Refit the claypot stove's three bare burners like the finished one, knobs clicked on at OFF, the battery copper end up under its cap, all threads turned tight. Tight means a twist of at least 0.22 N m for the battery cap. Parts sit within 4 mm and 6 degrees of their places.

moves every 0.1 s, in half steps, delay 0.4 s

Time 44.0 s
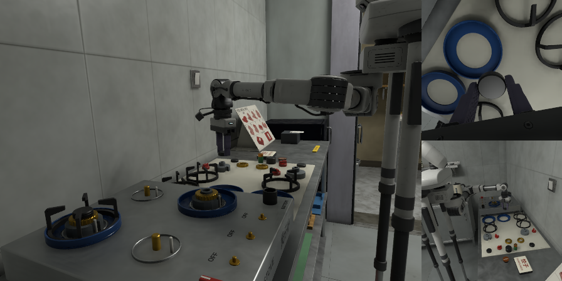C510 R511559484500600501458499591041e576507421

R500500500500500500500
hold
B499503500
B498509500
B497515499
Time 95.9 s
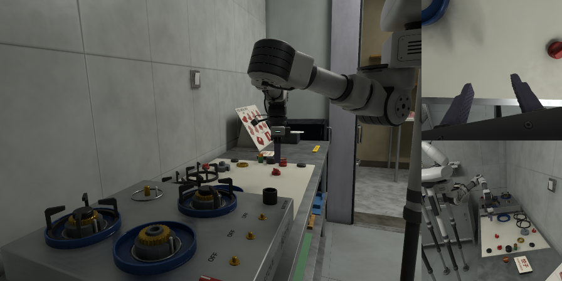C510 R563569493500600500523501597058e535487407

R564522587500504500500
R564522587502504499500
R565520584e524530607
R565520584501502498500
R566520586501504498500
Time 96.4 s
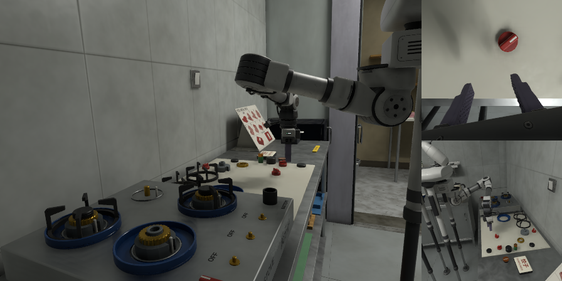C510 R580576516500600499526501597058e532490441

R564518587502504499500
R560516581
R547512562500502500500
R531508541
R513504519
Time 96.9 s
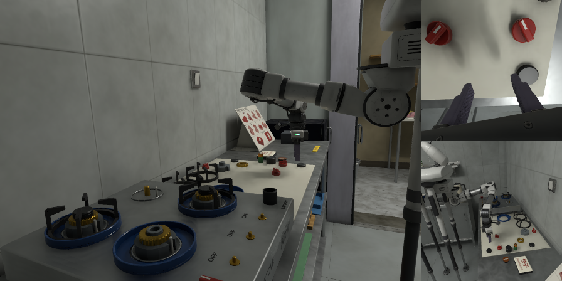C510 R597581540501600499529500596058e539497471

R503500505
hold
hold
R498520499
R496538499
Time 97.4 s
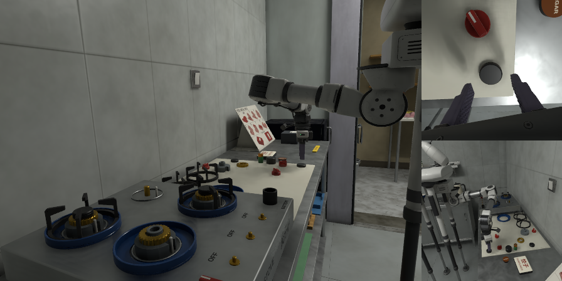C510 R606584552500600499530501596058e548502487

R498544499
R498538501502500499460
R500526500502500499460
R500512500500500500460
R500504500
R500500500500500500460
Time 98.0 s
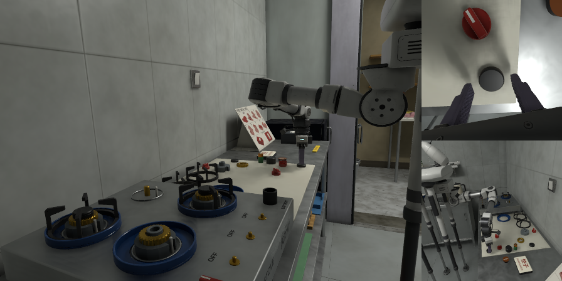C510 R605591552500600499530500595058e548506488

R500500500500500500460
hold
hold
hold
hold
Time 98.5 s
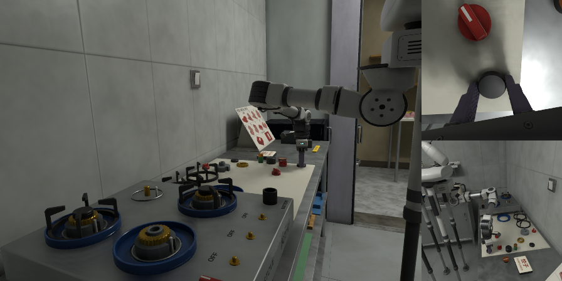C510 R605594552500600500530500595041e548507488

R497482497
R494462491
R481440474
R468426455
R455426437
R448436427
R443448422
R440454421
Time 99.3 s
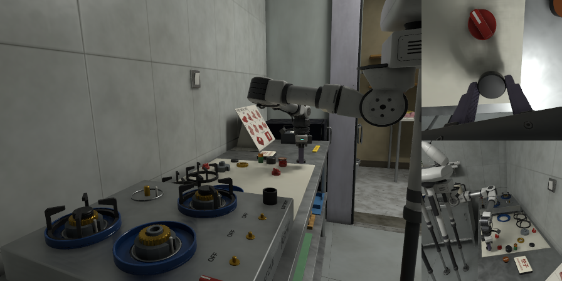C510 R604587549500600500530500595041e546502484

R437460417
R437464415498500501500
R437470415e482484385
R437472415e482514383
R436474413e483538378
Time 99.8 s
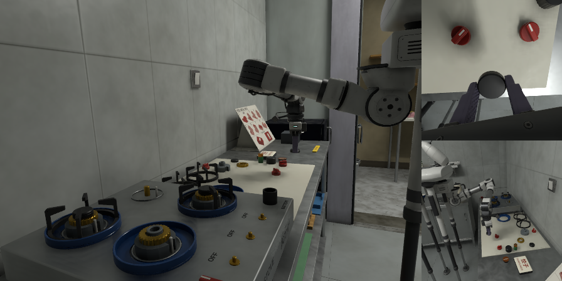C510 R590570530501600501530499596041e536490460

R434476414e497524377
R434480412499500502500e511508377
R436480411
R436482413
R434484412
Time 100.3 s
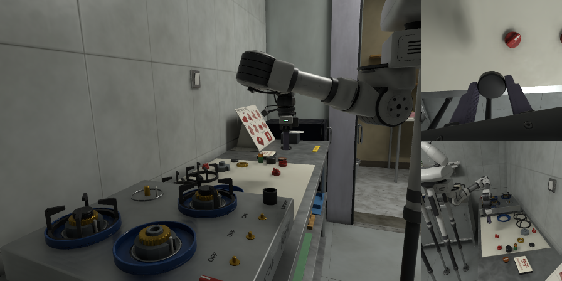C510 R573561507501600501530499596041e531491427

R434486412
R436486411
R434488414498500501500e557506409
R434490412e560502420
R434490412
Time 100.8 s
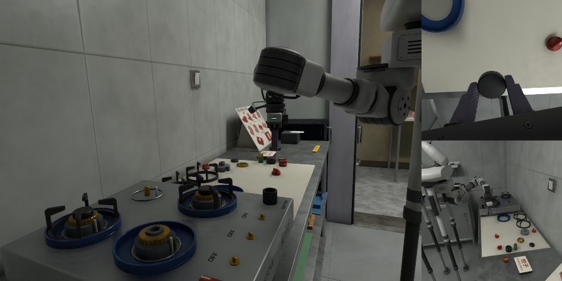C510 R554555480500600501530499595041e541494388

R436490411
R436492411
R434494412
R434496412498500501500
R434498412
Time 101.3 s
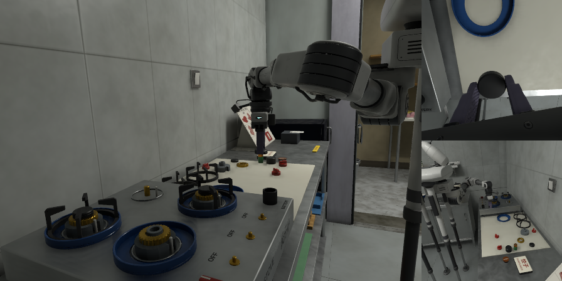C510 R537552456500600501530499595041e557497366

R434498412
R436498411
R436498411
R434500412
R434504412
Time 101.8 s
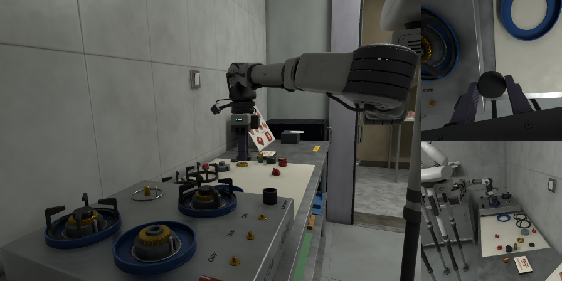C510 R521551434500600500530500595041e567500357

R434504412e499514498
R434504412
R434506414
R434508414
R434510414
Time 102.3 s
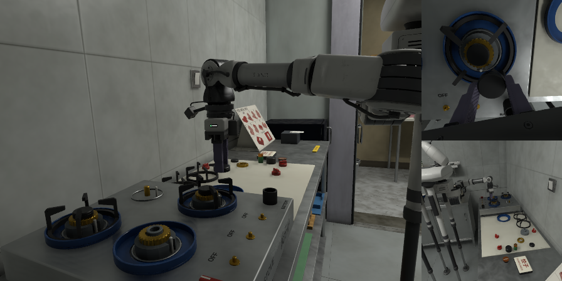C510 R504552410500600500530500595041e573503353

R435512416
R438512419
R451510438
R467506461
R483502484
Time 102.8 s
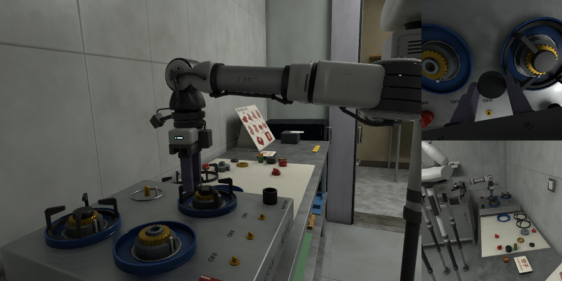C510 R486554386500600500530500595041e570505354

R495500495
hold
hold
hold
hold
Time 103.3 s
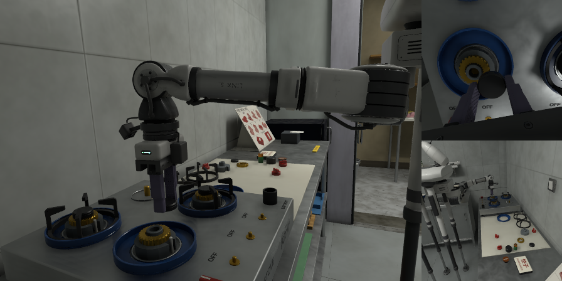C510 R476556371500600500530500595041e565507358

R499500502
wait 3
R491502490
R482506478
R479512474
R484514477
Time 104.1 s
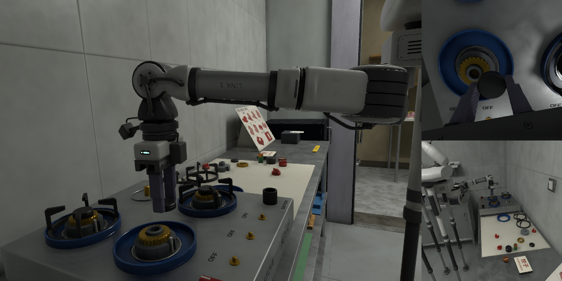C510 R475557371500600500530500595041e565507358

R488516485
R491518490
R497524495
R499528498
R499520498
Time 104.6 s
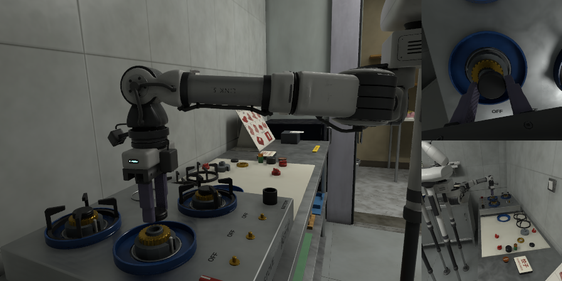C510 R471559366500600500530500595041e562508360

R500510500
R500504500
hold
hold
hold
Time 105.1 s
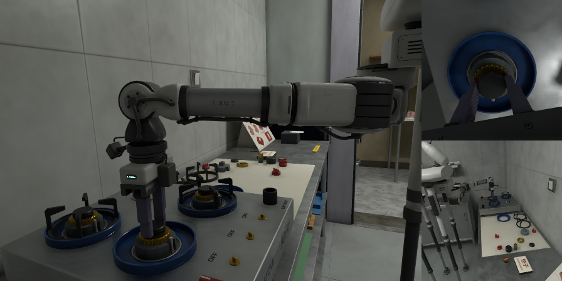C510 R471565365500600500530500595041e561511360

hold
hold
R500502500
hold
hold
R500502500500500500518
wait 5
R500490500
R501472502
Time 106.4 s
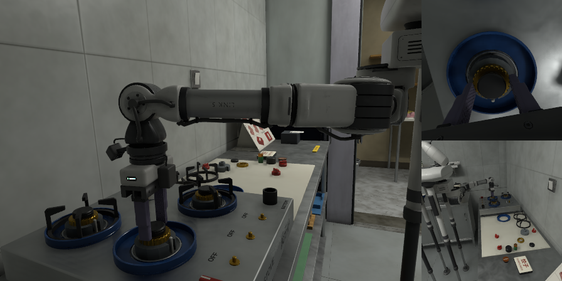C510 R471565365500600500530500595059e561511360

R504450514500504500465
R508430537500508500500
R512430563500512500500
R518448586500516500500
R520470600499520498500
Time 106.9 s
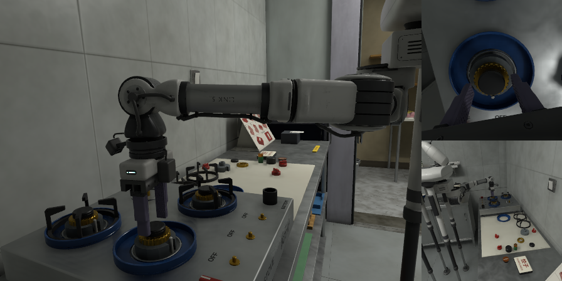C510 R471562365500600500530500595059e561510360

R521484606499522498500
R522496608502522499500e488504509
R522504608502522499500e479508516
R519508607500522500500e474508521
R519512607500522500500e473506524
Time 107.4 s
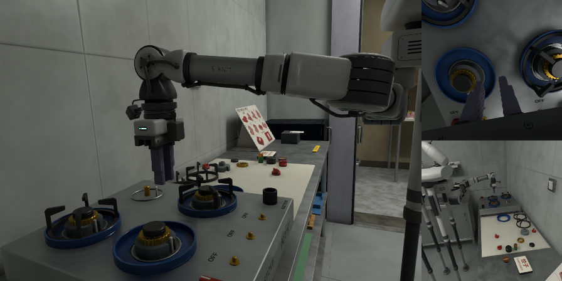C510 R475547389500600499546501589024e560501362

R521516606502522499500
R521518606502522499500
R521520606500522500500
R521524606500520500500
R519526605500520500500
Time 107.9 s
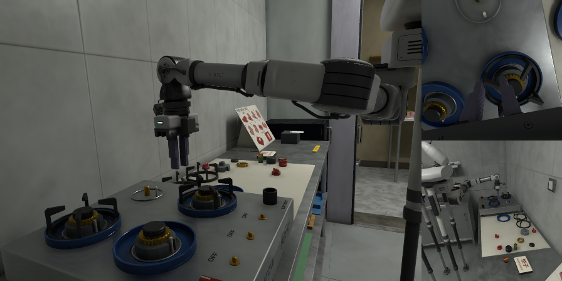C510 R480549415500600499561501579024e556503366

R519526605502522499500
R521526604502522499500
R521528604500522500500
R521530604500520500500
R521530604500520500500
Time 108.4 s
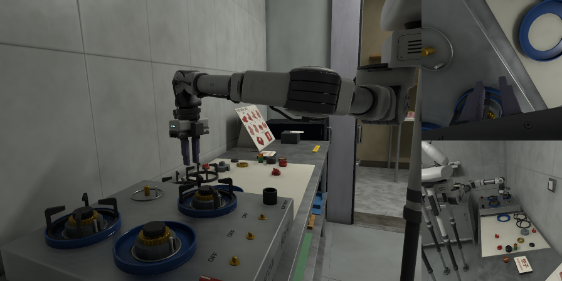C510 R485556447500600500577500563024e544505379

R520530602500520500500
R520532602502522499500
R520534602502522499500e474524573
R518534601500520500500e476526581
R516528587500516500500
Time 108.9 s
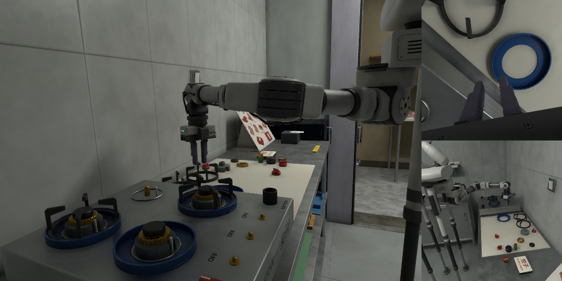C510 R490563472500600499587500549024e536508392

R512520561500512500500
R507512533501508502500
R504506514
hold
hold
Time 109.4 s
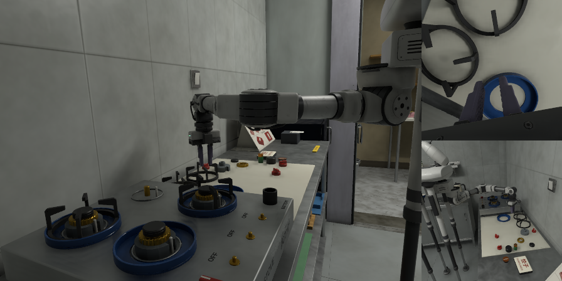C510 R495572497501600499595500533024e529513413

hold
B502498500
B507491500
B514481500
R499502504 B519473500
B520471500
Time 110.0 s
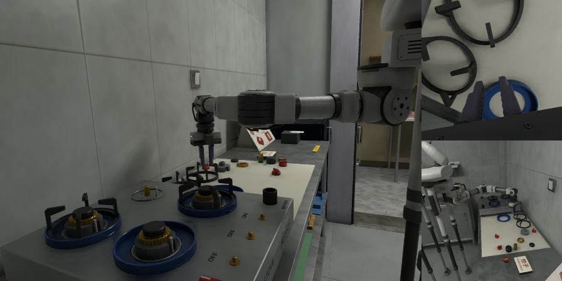C510 R495573500500600500595500530024e528514416

B517475500
B511484500
hold
hold
hold
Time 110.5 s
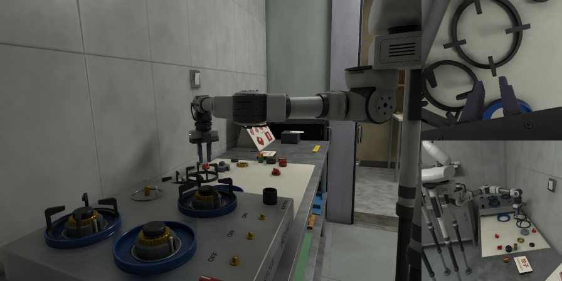C510 R493573515500600500595500530024e526514429

hold
hold
hold
hold
R502520501
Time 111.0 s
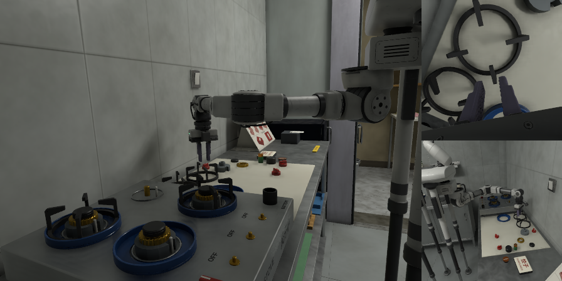C510 R493573517500600500595500530024e526514433

R503540503
R503552503
R500548500500500500477
R500532500
R500516500
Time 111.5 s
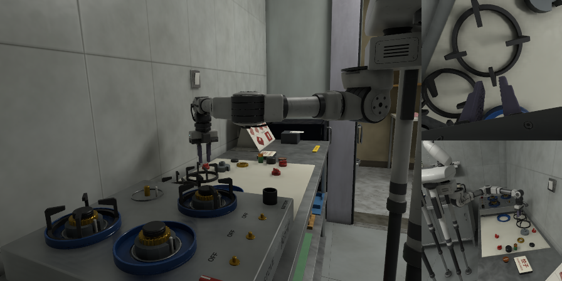C510 R493576518500600500595500530024e526514433

hold
hold
R500500500
hold
hold
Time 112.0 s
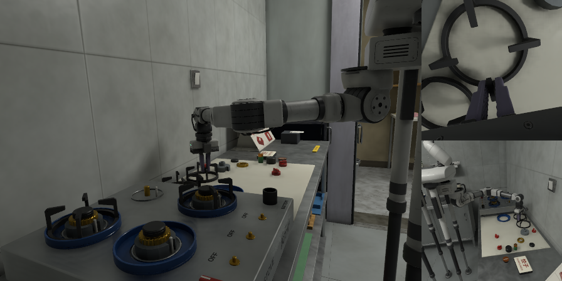C510 R493584518500600500595500530007e525519434

R499482498
R499460496
R499428490502498501500
R500404477502494499500
R498396459502488499500
R496404445500482500500
R494416429501478502500
